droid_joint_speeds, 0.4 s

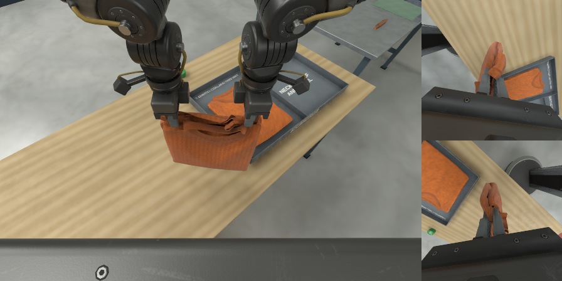R joints 111 14 -106 117 -71 14 101, 441 -95 381, 0 0 -100, -100 -1 0, 7. L joints 113 13 -108 117 -69 14 102, 441 91 381, 0 0 -100, 100 -1 0, 9. Torso joints 916. Base. Head 0 58. Camera 120 0 797, 53 0 -85, 0 -100 0

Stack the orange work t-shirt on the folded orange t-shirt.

[0.00, 0.00, 0.00, 0.00, 0.00, 0.00, 0.00, 0.95, 0.00, 0.00, 0.00, 0.00, 0.00, 0.00, 0.00, 0.95, 0.000, 0.000, 0.000, -0.640, 0.00, 0.00]
